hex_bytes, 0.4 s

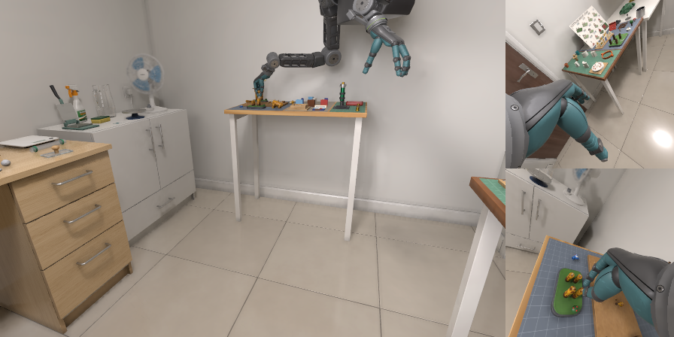R 37 158 1782, 0 100 0, -69 0 72, 0, tips 15 38 124, 21 54 125, 6 44 74, -10 40 66. L 411 24 926, -8 100 1, -58 -6 81, 96, tips 15 12 123, 21 -106 124, 4 -106 125, -13 -107 122. Base. Camera 1063, -1 34 94, 100 3 0

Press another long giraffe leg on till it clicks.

902789831800800800FF8800800800800800800800800800800800800800800800800800800000800800800800800800800800800800800800800800800
